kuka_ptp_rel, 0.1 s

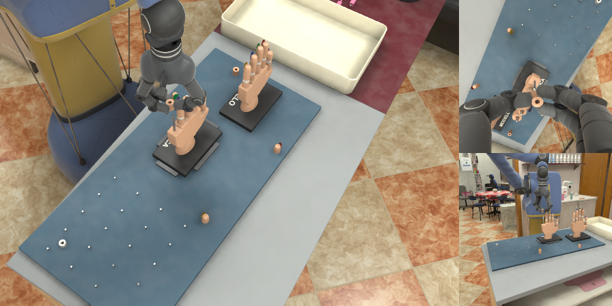R joints 133 26 -120 113 -66 31 -48, 678 -79 242, 1 0 -100, -74 -67 -1, 5, tips 0 -16 158, 15 10 160, -15 14 160. Torso joints 613. Camera 1225 -416 1101, -37 36 -85, 63 78 6

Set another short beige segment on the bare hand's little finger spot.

PTP_REL {A1 -0.86, A2 -0.73, A3 -0.37, A4 -1.23, A5 -0.28, A6 1.03, A7 -0.80}
GRIP(0.0)
